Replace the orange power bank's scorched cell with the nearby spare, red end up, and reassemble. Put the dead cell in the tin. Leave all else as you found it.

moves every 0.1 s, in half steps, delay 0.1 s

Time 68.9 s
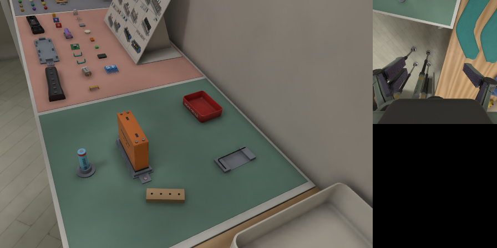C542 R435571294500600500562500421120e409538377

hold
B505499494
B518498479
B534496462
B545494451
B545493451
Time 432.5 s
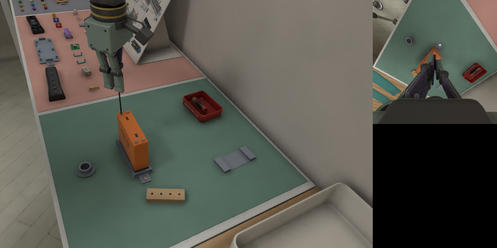C542 R469589380500600502545498589002e385547406

R504502505498616501500e497498499
R506502504498618501500e501506502
R505502502500618500500e501506502
R507502501500620500500e504508503
R506502499498618501500e503502501
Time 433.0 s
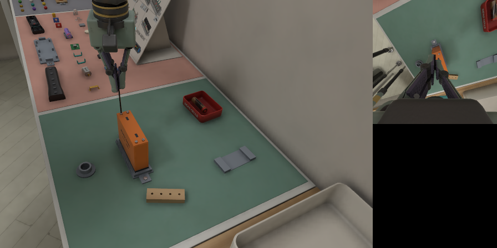C542 R470589382501600502600499501002e385548406

R508502498498618501500e504500500
R507502497500616500500e504500500
R506502495500618500500e504500500
R504502494500618500500e509518505
R504502494498618501500
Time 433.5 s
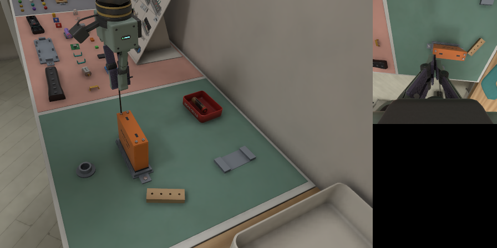C542 R472589381501600500548499412002e386548406

R502502495498610501500
R500502496500572500500
hold
hold
R500502500498500501500
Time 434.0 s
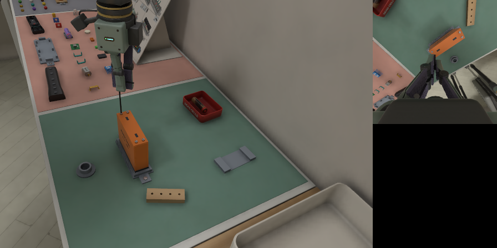C542 R472589380501600499486499401002e389554407

hold
hold
R500494500500486500500e490470494
R499488503500466500500e481446487
R499486503500432500500e481442485
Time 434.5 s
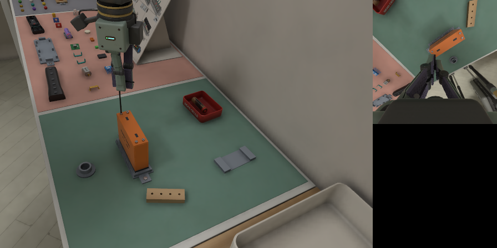C542 R472589380501600499492499400002e389552407

R499486503502400499500e486452485
R498488505502384499500e489460486
R495490504500384500500e489462486
R495494504500386500500e489468487
R495498504500384500500e496490495
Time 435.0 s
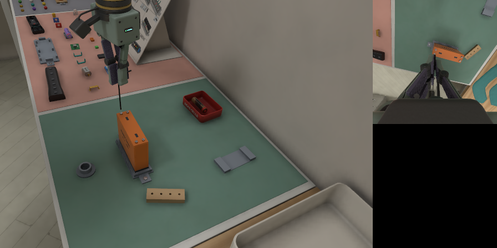C542 R471585381501600501576500435002e385539403

R495500503500382500500e495498498
R494500501500382500500e496498500
R493500499500386500500e496492497
R495500498500384500500e498502501
R496500497500382500500e497498499
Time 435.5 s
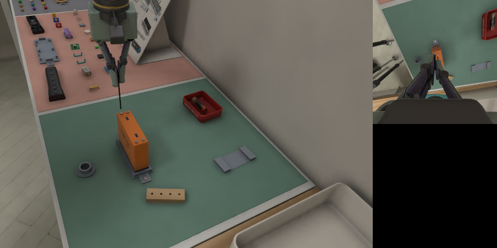C542 R470585381499600501593500537002e383537402

R496500495500382500500e498502501
R496498495500382500500e498502501
R497500495500384500500e497498499
R499500494500382500500e500502500
R499500494500384500500e499496498
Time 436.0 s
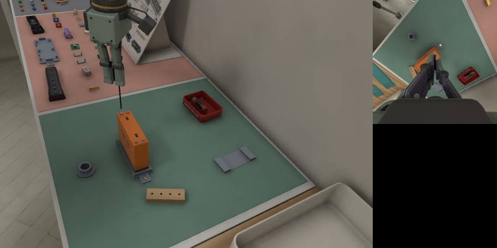C542 R469585380499600500510500599002e383537402

R502500495500382500500e501502502
R504500494500382500500e504508505
R504502494500384500500e503502501
R505500496500382500500e503502501
R505500497500382500500e501496497
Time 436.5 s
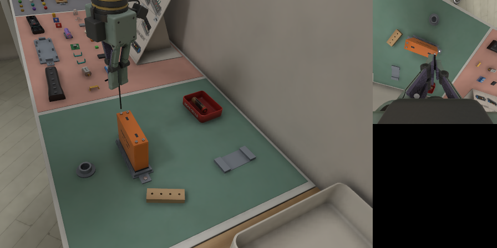C542 R469585379499600499417500556002e383537402

R506500499500382500500e503502501
R507500501500384500500e504510505
R507500501500390500500e503502501
R504500500500428500500
hold
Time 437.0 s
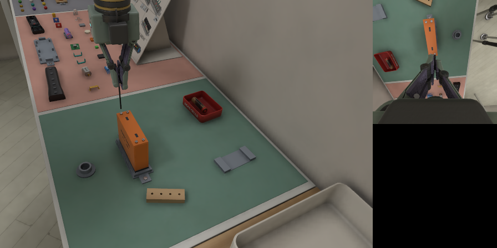C542 R471585378500600499409500458002e384538402

hold
R498500501500500500500
hold
R500500500
hold
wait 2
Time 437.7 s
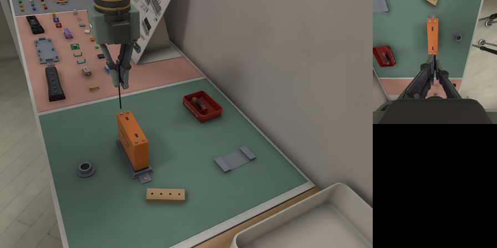C542 R471585378501600499411500454002e384537402

R500506500
R502512499501500502500
R502514499
R500514500
R500512500
R500510500
